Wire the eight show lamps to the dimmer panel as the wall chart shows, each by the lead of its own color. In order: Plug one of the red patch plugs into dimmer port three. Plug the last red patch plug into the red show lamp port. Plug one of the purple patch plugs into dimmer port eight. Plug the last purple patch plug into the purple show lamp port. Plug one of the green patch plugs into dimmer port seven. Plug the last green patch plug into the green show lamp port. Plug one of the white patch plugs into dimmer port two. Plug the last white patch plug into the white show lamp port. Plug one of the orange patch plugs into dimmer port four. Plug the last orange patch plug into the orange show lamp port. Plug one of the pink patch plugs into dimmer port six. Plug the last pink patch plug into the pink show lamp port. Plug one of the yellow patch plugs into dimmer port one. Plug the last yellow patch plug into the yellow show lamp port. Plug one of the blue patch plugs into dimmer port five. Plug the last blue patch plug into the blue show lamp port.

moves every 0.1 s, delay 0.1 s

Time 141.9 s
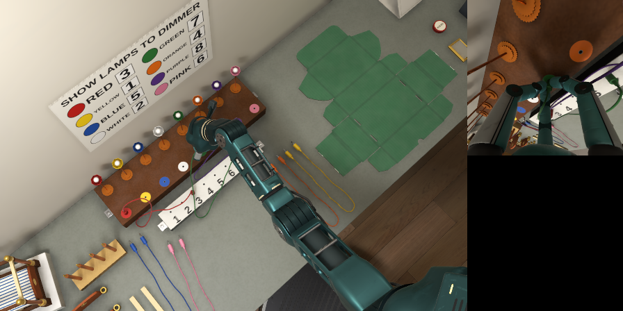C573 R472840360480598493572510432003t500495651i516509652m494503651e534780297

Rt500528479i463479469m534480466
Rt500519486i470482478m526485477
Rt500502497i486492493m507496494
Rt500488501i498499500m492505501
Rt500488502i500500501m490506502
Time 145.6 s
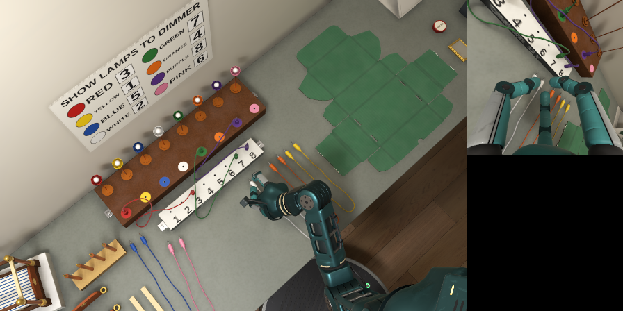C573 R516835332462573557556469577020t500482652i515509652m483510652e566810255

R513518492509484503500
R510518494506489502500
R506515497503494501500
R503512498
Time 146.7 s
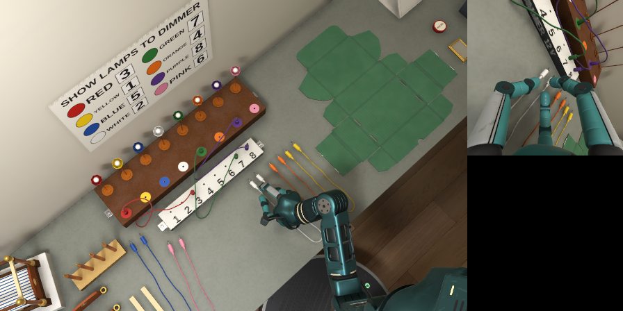C573 R521844328447565555540462584020t500482652i515509652m483510652e570811247

R494504507
R487507514
R483509517501501500500
R485509517
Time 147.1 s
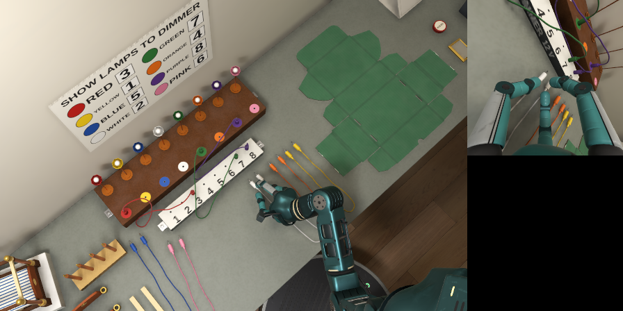C573 R518846332447564555540462583020t500482652i515509652m483510652e569811250

R489510512
R493510507
R497510502
R499508501
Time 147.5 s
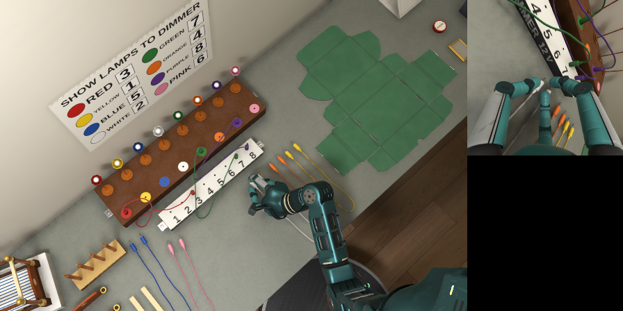C573 R514851336447564556541462583020t500482652i515509652m483510652e568810255

R500506501
R500504500
R500503500
hold
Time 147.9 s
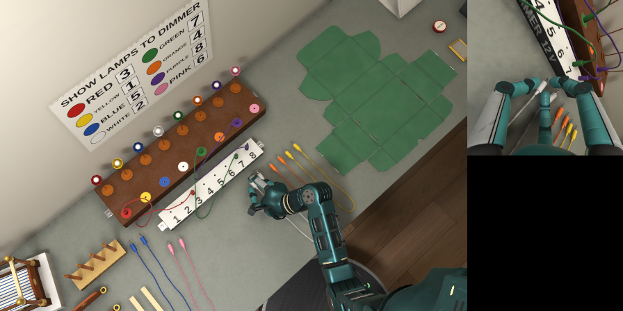C573 R513853337447564556541462583019t500482652i515509652m484509652e567810255

R501501500
Rm500500501
Rt500499501
R500501500
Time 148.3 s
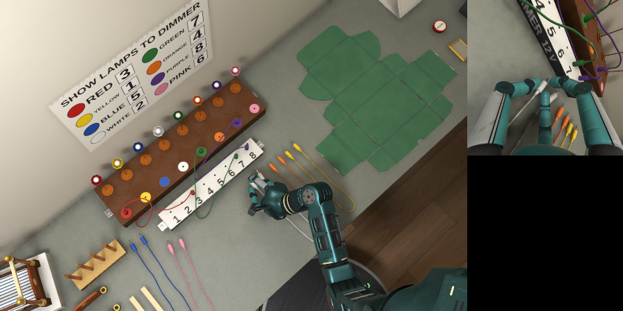C573 R514853337447564556541462583019t500482652i515509652m484509652e567810255

R500502500t500502500i498499500m502499500
Rt500505500i496498500m505497500
hold
Rt500504500i496497500m505497500
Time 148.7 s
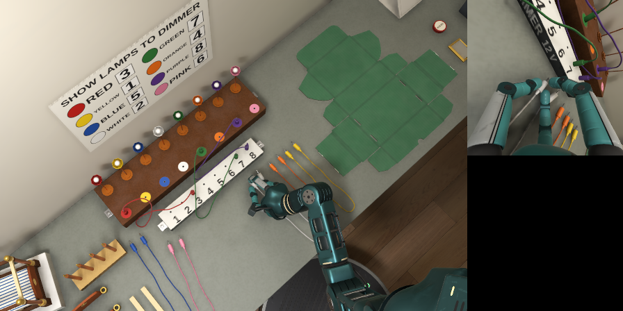C573 R514853336447564556541462583013t500486652i513508652m487508653e567810255

Rt500501500i499499500m502499499
Rt500505498i495497497m507496496
Rt500508496i492495495m511494494
hold
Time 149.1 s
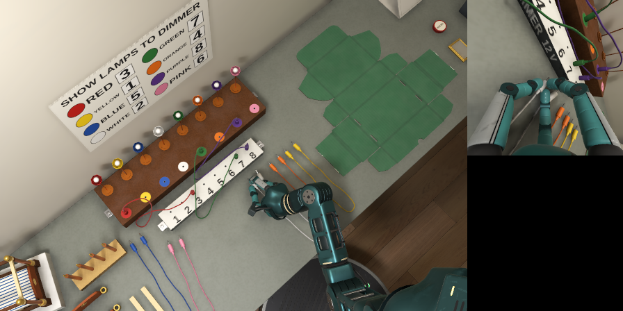C573 R514853336447564556541462583008t500487653i509505651m488507653e567810255

Rt500506497i497498498m509495495
Rt500504498i502501501m506496497
Ri503502502
R500498500
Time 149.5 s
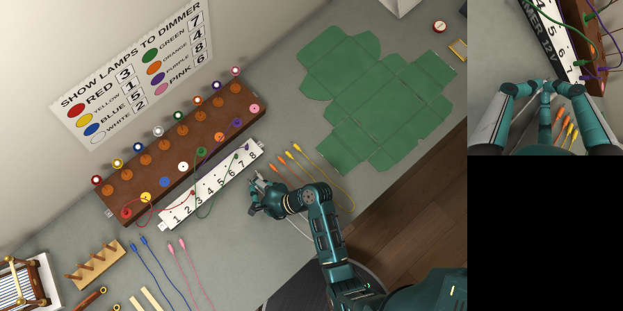C573 R514853336447564556541462583005t500487652i505503649m489507653e567810255

R500494500
R500489500
R499482500
R498466500505500501500
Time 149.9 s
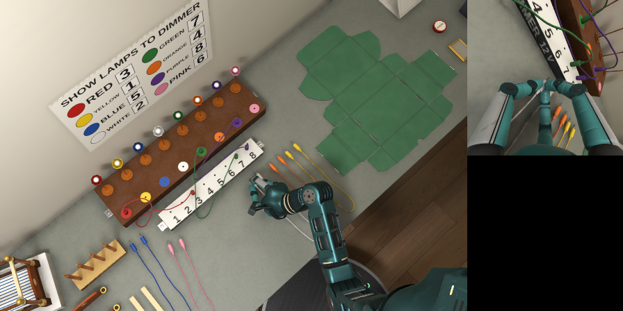C573 R514850336447564556541462583006t500487652i507504650m488507653e567810255

R497450499509500502500
R494442498511500503500
R489441498512500503500
R482443499512500503500t500505498i499499500m507496497
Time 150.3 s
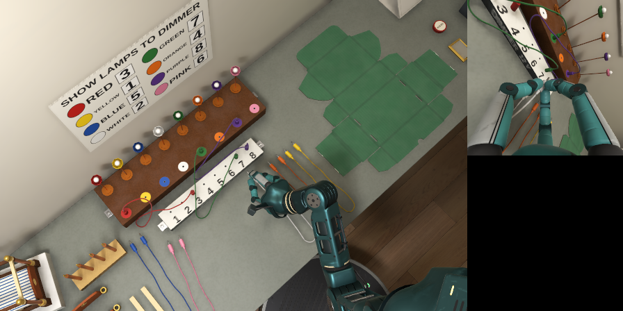C573 R512829336446555563542453578006t500487652i507504650m488507653e568810253

R476445501511501504500t500506498i498499499m508495496
R469449502509501505500t500505498i499499499m507496496
R462453503508500505500t500504498i501500500m506497497
R456459501506500506500
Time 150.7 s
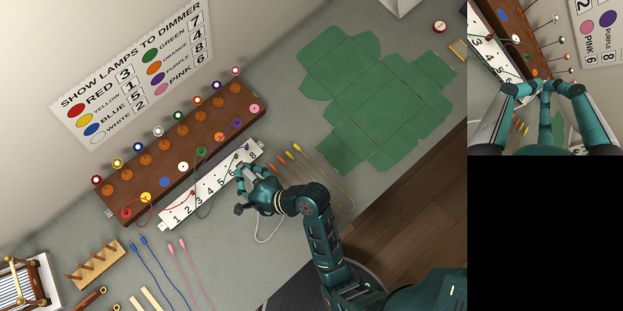C573 R501807337444543571546445570005t500487653i506503649m489507653e565810257

R451466498504501507500
R449478488501500507500
R449490478498499507500
R458508467494499505500t500505498m506496497
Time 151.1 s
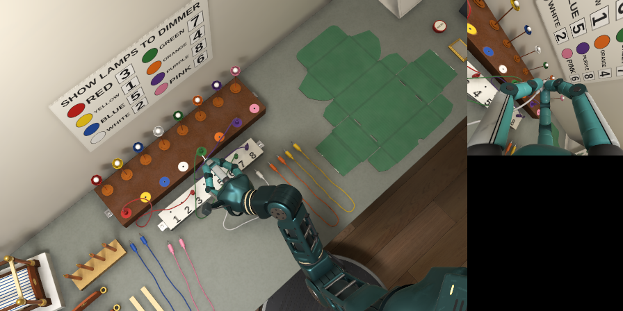C573 R481795334441535573551447567006t500487653i507504650m489507653e556807263

R469524461491499503500t500506498i499499500m507496497
R480539461490499500500t500507497i498499499m508495496
R486546466490499497500t500506497m507496496
R490552473491499495500t500505498i500500501m507496497
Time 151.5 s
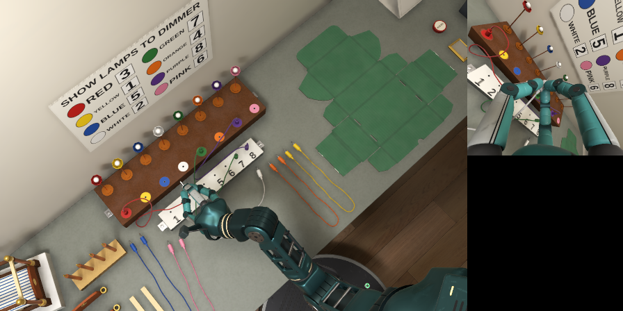C573 R469806319440542568552456573005t500487653i506503649m489507653e555808257

R491556480491499493500t500504498i502501501m506497497
R493559487491499491500
R494557492492500491500t500505498i501500500m507496497
R497550496493500492500t500506497i499499499m508496496
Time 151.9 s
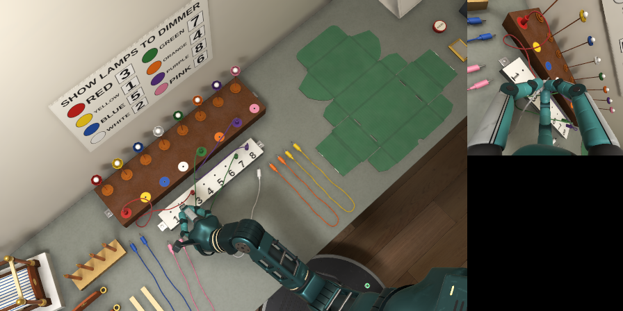C573 R465830311445556562547461579006t500487653i507504650m488507653e557809252

R498539498494500493500i498499499m508495496
R499525500t500507497i497498499m509495495
R500515500i497498498m510494494
R501510500t500505498i501500500m507496496
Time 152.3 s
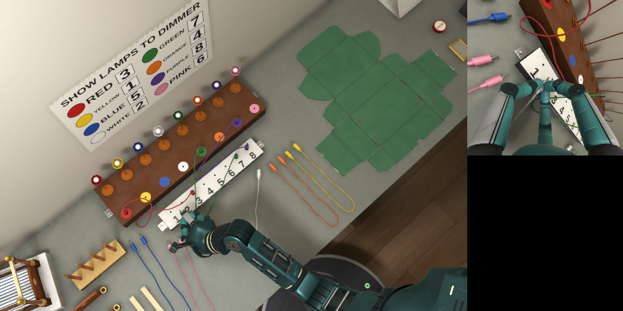C573 R464844310450564558545462581004t500487653i505503649m489506653e555809253

R500508500t500504498i503502501m505497497
R500506500
R500506500m505497498
R500505500t500505498i500500501
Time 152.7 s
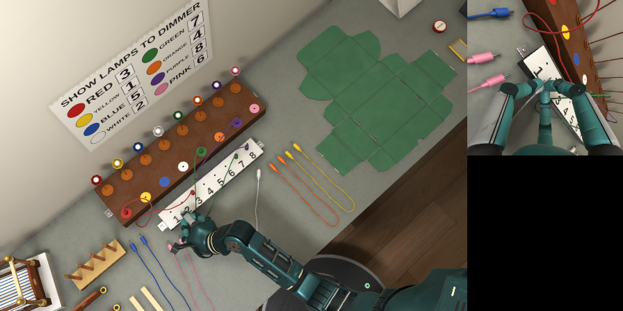C573 R465846310449564558545462581006t500486653i507504650m489506652e555809253

Rt500506498i498499500m506496498
Rt500507497i497498499m507496497
Ri496498498
Rt500506497i497498498m506496497
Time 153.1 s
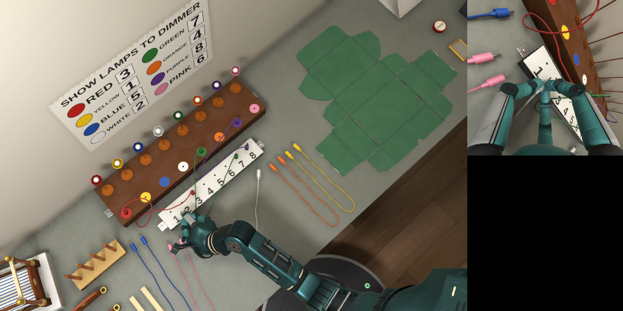C573 R465846310449563558545462581006t500487653i507504650m489506653e555809253

R500506500t500502499i499499499m502499499
R501506499t500499500i501500500m499500500
R502508498t500498500i502501500m499501500
R502509497t500498500i502501500m498501500
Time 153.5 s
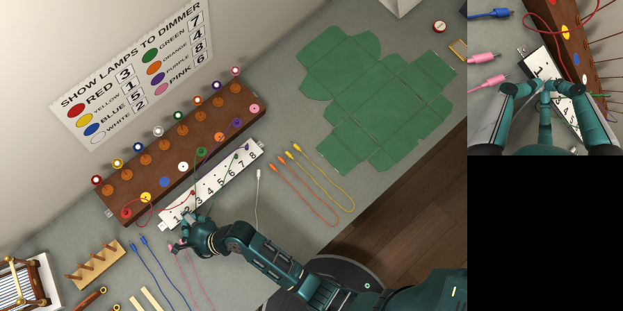C573 R465847310449563558545462581008t500485653i507504650m488507653e556809253

R502509498t500498500i502501500m498501500
R502508498t500497500i500500499m497502500
R501507499t500498500
R500507500t500504500i501501501m503498500
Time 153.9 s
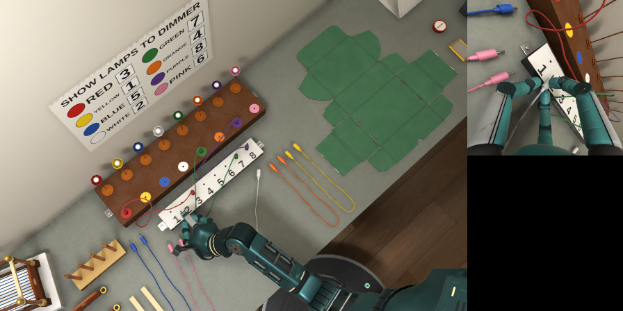C573 R466848309449563558545462581018t500482653i515509652m486508653e556809252

Rt500506500i501501501m505497500
Rt500506500
Rt500506500m505497500
Rt500506500m505497500
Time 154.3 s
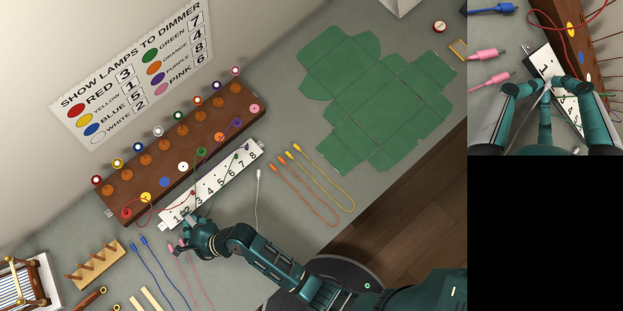C573 R465849309449563558545462581013t500488653i518510653m490506653e557809252

Rt500506500i499499500m505497500
Rt500503498i496498498m503498498
Rt500505496i491495496m507496495
Rt500508494i485492493m511494492
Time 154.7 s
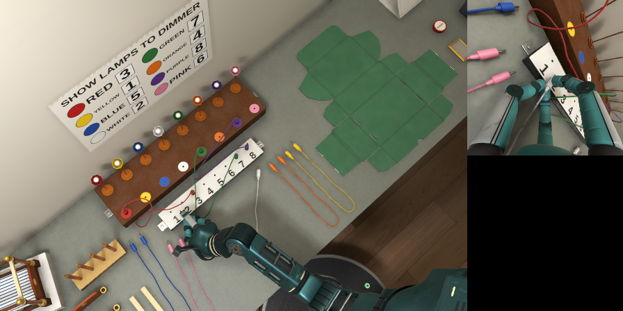C573 R465849309449563558545462581009t500492653i519511653m493504653e557809252

Rt500509495i484491493m511494493
Ri485492494
Rm510495494
Rm510495494
Rm510496494
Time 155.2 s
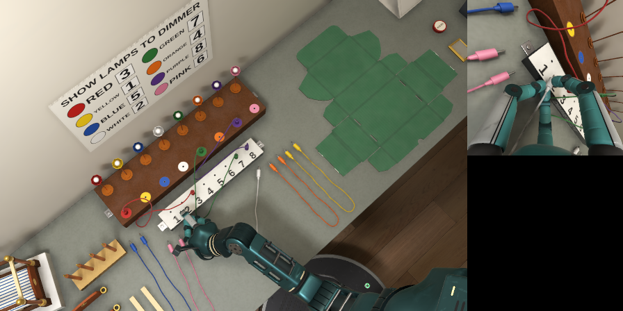C573 R465849309449563558545462581007t500493652i519511653m494503652e556809252

Ri485491493m510496494
R501503500t500511494i480488489m514494491
R501499500t501520487i469482479m526487480
R501495499t501528479i460477466m535482467
R500491499t501528479i460477466m534482467
R500488500t501526482i463479470m532484471
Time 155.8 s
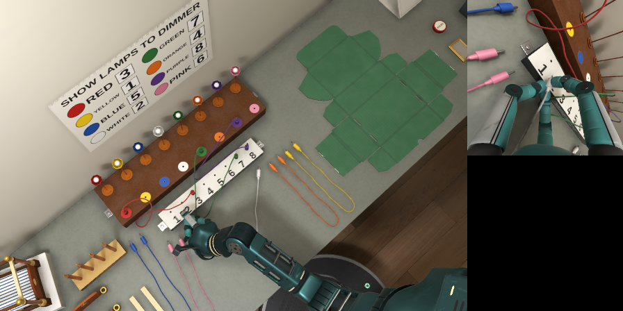C573 R466848309449564558545462581004t500494651i517510652m495503651e557809252

R500484500t501520487i470482478m526485477
R500480501499501499500i471483480m525485479
R498475504491506498500t500521486
R496472507483513497500
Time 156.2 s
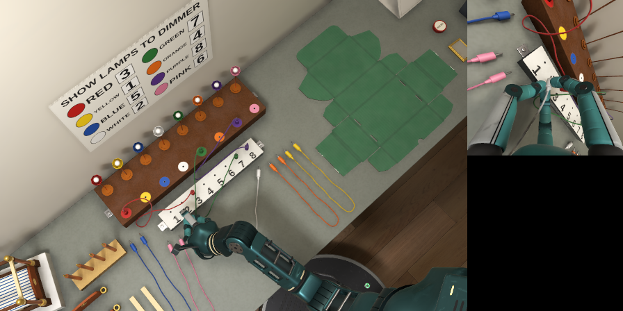C573 R466842309450565558545462581004t500494651i516509652m495503651e556809253

R496478509477518496500t500522485i469482477m527484476
R496486510475520496500t500521486i471483479m526485478
R496492510474521495500
R496494510473521495500
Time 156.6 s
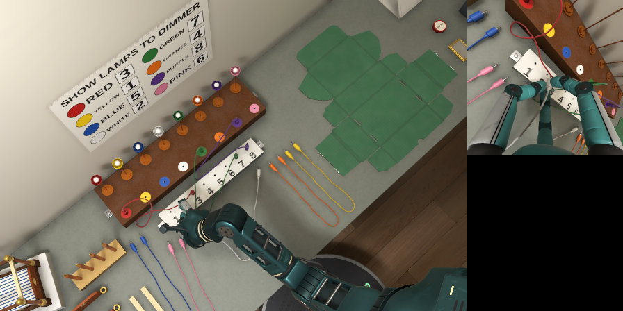C573 R465834312465582546561483577004t500494651i516509652m495503651e545805261

R496496510473520495500
R496498511474520494500t500522485i469482477m527484476
R496500511474520494500t500521486i471483479m526485478
R496501512474521494500t500522485i469482477m527484476
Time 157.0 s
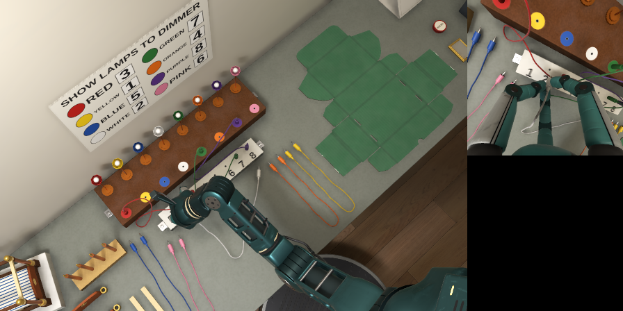C573 R463833316482597519581503558004t500494651i516509652m495503651e535797273

R495505513474520494500t500525482i466480473m530483472
R494508513476518494500t500522485i469482477m527484476
R495511511482514496500t500525482i466481474m530483472
R495511509489509498500t500528480i464479470m533481468
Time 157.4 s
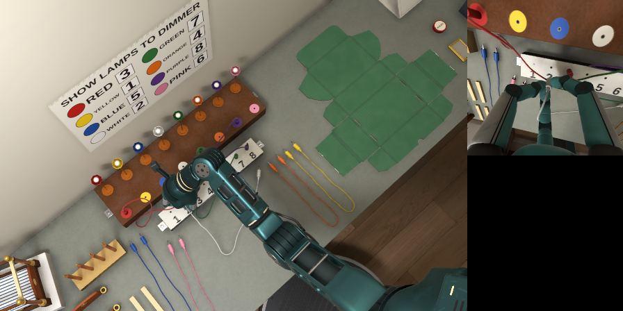C573 R462834320492599486595512530004t500494651i516509652m495503651e529786286

R497510506495504499500t500529478i462478467m534480465
R498506503t500526481i465480472m531482470
R499504501t500522486i471483479m526485478
Rt500521486i472484480
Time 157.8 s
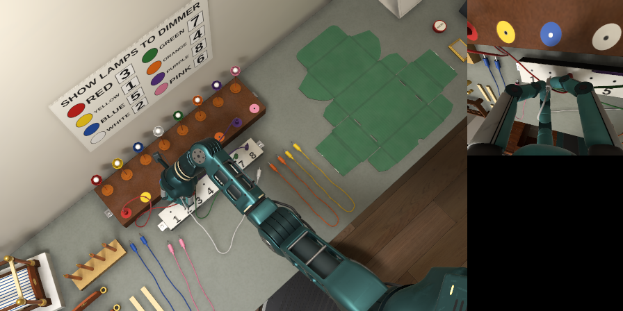C573 R460838322493597476597512521004t500494651i516509652m495503651e526780291

hold
hold
hold
hold
